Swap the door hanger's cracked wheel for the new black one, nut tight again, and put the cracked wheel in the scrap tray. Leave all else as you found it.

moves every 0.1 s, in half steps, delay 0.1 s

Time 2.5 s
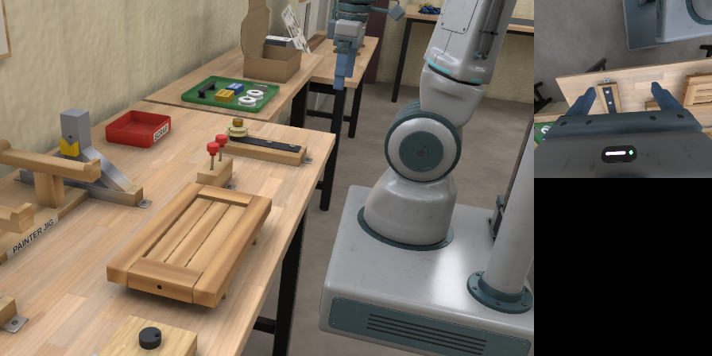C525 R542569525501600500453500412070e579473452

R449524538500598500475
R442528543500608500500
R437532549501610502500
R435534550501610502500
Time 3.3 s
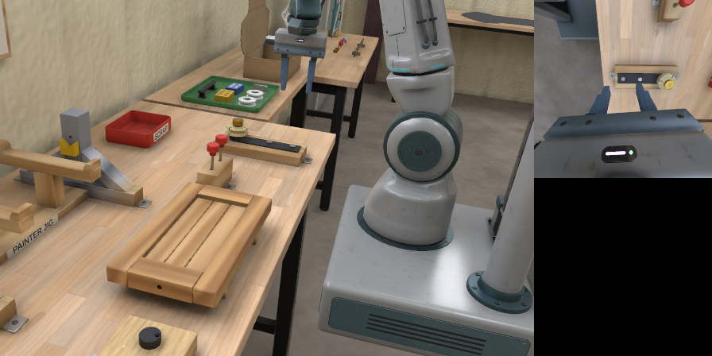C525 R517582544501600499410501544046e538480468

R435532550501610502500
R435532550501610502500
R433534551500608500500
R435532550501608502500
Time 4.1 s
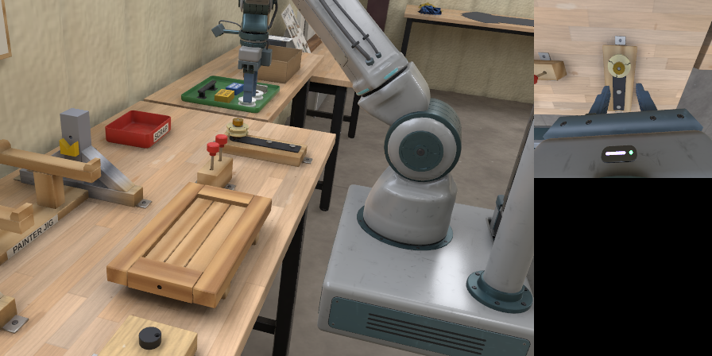C525 R492594563501600500540500592046e503506480

R472514522501572502500
R485508513501542502500
hold
hold
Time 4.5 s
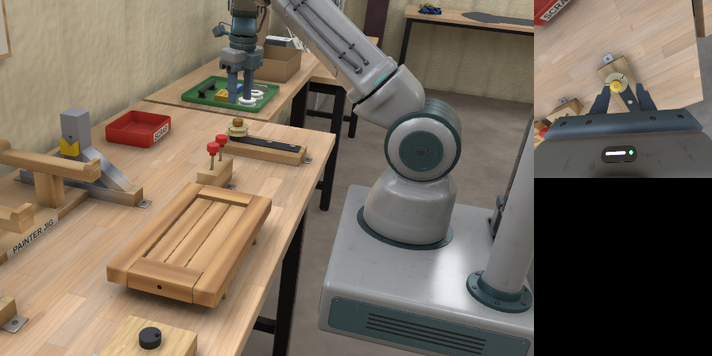C525 R489596565500600500562500578046e499511481

hold
hold
R500510490
R499524481
R498540472
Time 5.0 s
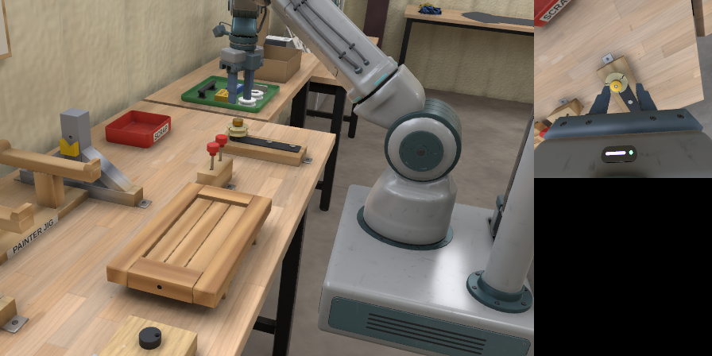C525 R489598563500600500562500579046e499511480

R499548471500498500500
R501546480e487514492
R501536492500498500500e487516499
R500526500
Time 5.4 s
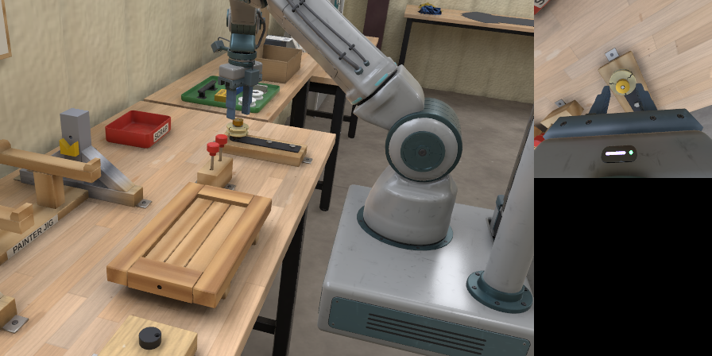C525 R489606559500600500561500579046e497513478

R500518500
hold
hold
hold
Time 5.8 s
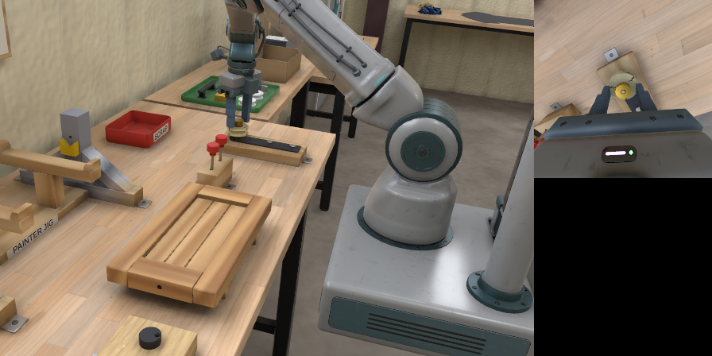C525 R489609559500600500561500579046e496514479

R500500500500500500460
R500500500500500500460
R500500500500500500466
hold
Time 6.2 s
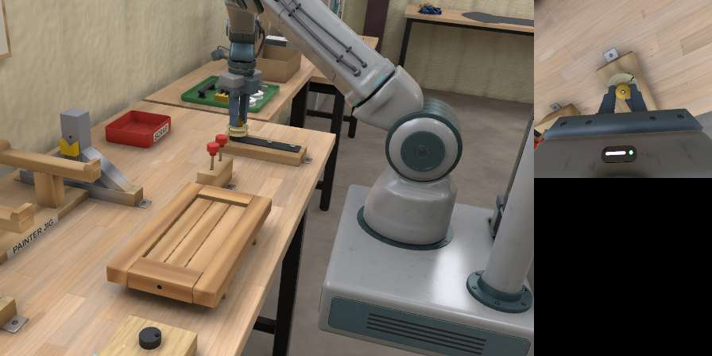C525 R489609559500600500561500579025e496514479

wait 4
R500500500500456500500
R500500500500410500500
R500500500500386500500
R500500500500386500500
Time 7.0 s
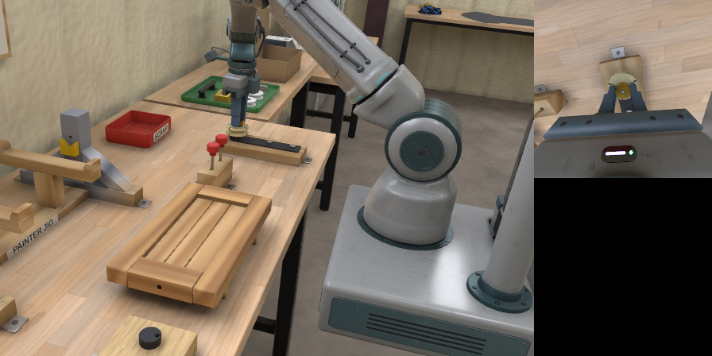C525 R490609559500600500516500599025e500510481

R500500500502386499500
R500500500502386499500
R499500498500386500500
R499500498500388500500
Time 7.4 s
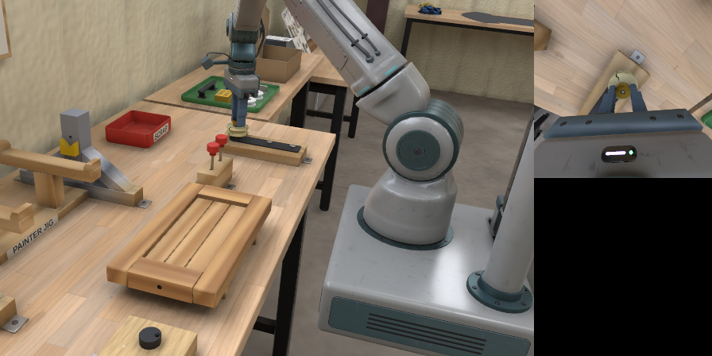C525 R489609559500600500440500580025e507505485

R499500498500388500500e528484515
R499500498500388500500
R499500498500388500500
R499500498500386500500
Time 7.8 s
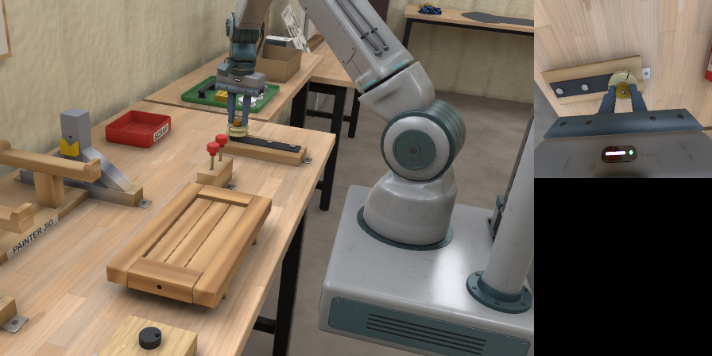C525 R489609559500600500400500504025e513502489

R502500499502386499500
R502500499502388499500
R502500499500388500500
R502500499500388500500
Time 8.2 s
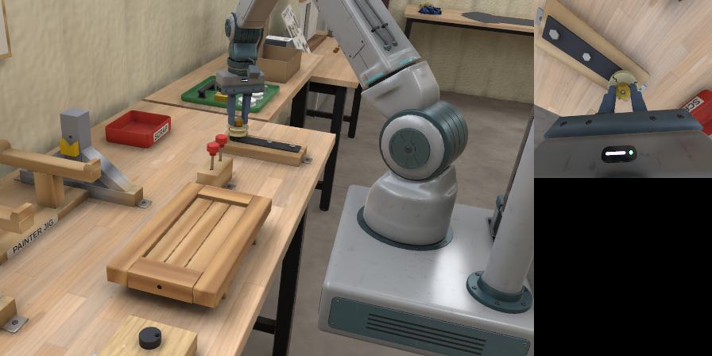C525 R489609559500600500421500438025e519500493

R502500499502386499500
R502500499502388499500
R502500499502388499500
R502500499502388499500
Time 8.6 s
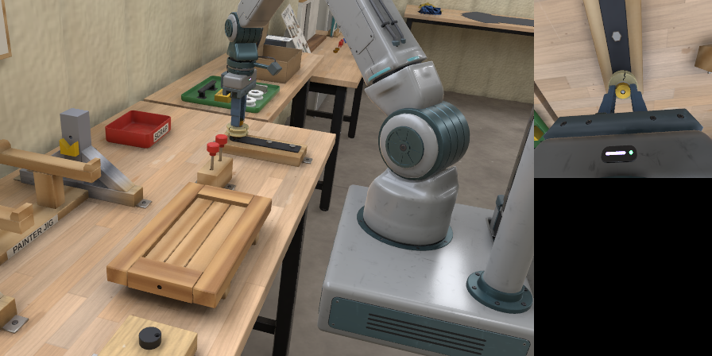C525 R489609559500600500489500401025e526498497

R502500499502386499500
R502500499502388499500
R503500500502388499500e523500516
R503500500502388499500
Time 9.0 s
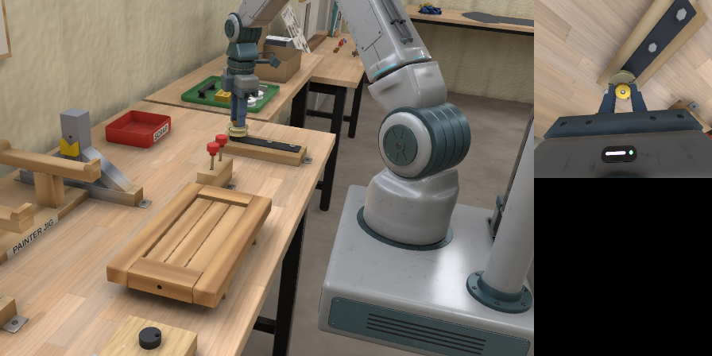C525 R489609559500600500564500423025e531498501

R501500502502386499500
R501500502502388499500
R501500502502388499500
R501500502502388499500
